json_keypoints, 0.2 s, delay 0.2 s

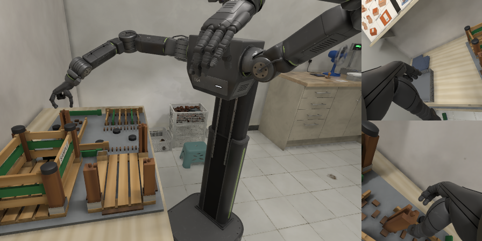R 569 -484 189, 0 0 -100, 87 -50 0, 50, tips 12 8 105, 20 70 105, 5 70 105, -8 34 56, -18 33 50. L 491 287 500, 0 0 -100, -100 0 0, 81, tips 13 10 103, 18 -89 104, 3 -90 105, -11 -90 102, -24 -88 86. Base. Camera 813 531 570, -64 -64 -42, -72 69 7
{"right": {"points": [569.1, -484.6, 309.3, 538.3, -467.2, 189.4, 599.0, -501.8, 189.1], "thumb": [12.3, 7.7, 104.5], "index": [20.0, 70.1, 105.0], "middle": [5.3, 70.1, 104.9], "ring": [-8.3, 33.6, 55.6], "little": [-18.0, 33.0, 49.8]}, "left": {"points": [491.0, 287.2, 619.5, 440.4, 287.2, 499.6, 541.0, 287.3, 499.4], "thumb": [12.6, 10.3, 103.3], "index": [17.7, -89.0, 104.3], "middle": [3.4, -89.5, 105.2], "ring": [-10.6, -90.1, 102.1], "little": [-23.7, -87.9, 85.7]}, "base": [0.0, 0.0, 0.000]}

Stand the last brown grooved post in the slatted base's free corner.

{"right": {"points": [571.0, -484.1, 294.3, 540.2, -466.6, 174.5, 601.0, -501.4, 174.2], "thumb": [12.2, 8.0, 104.5], "index": [20.0, 70.3, 105.0], "middle": [5.3, 70.3, 104.9], "ring": [-8.3, 33.7, 55.1], "little": [-17.9, 33.0, 49.9]}, "left": {"points": [490.9, 287.3, 619.5, 440.4, 287.3, 499.6, 541.0, 287.3, 499.5]}, "base": [0.1, -0.1, 0.000]}
